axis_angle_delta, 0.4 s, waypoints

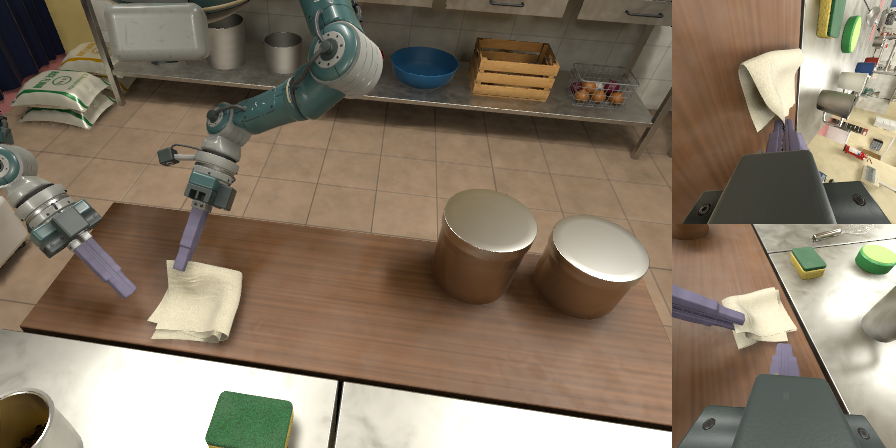R 427 17 895, 29 67 -68, 92 -39 0, 0. L 371 84 903, 77 -17 -62, 64 9 77, 2. Camera 776 370 1432, -70 -9 -70, -15 99 3

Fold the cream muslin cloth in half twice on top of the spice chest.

right position: 0.0 0.0 0.0; gripper: 0.4
left position: 3.0 0.8 3.2; rotation: -0.58 0.13 0.81 10.3; gripper: 0.0
